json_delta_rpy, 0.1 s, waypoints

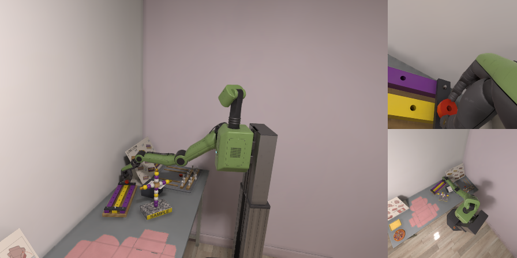R 714 -290 72, 0 0 -100, 95 -31 0, 13, tips 14 26 124, 16 64 125, 7 45 69, -10 42 62. Base. Camera 305 1237 895, -3 -96 -26, -100 1 6

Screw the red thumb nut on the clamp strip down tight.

{"arm": {"position": {"x": -0.2, "y": 0.2, "z": 0.8}, "rotation": {"roll": -0.2, "pitch": 0.1, "yaw": 0.1}, "grip": 0.08, "thumb": {"thumb_x": 1.1, "thumb_y": -2.9, "thumb_z": -0.1}, "index": {"index_x": -1.1, "index_y": 2.7, "index_z": 0.0}, "middle": {"middle_x": 0.0, "middle_y": 0.0, "middle_z": -0.8}, "ring": {"ring_x": 0.0, "ring_y": 0.0, "ring_z": -0.8}}}
